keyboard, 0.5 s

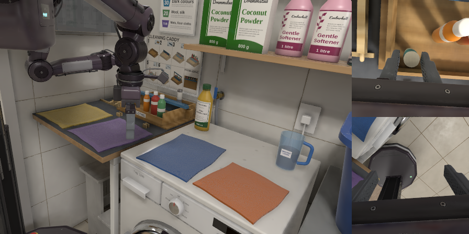R -108 277 648, 0 100 0, 19 0 -98, 110. L -212 370 1300, 24 92 29, 77 0 -63, 34. Base. Camera 1321, 3 35 94, 100 -8 0

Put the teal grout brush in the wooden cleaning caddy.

L> d1 f5 w1 x3
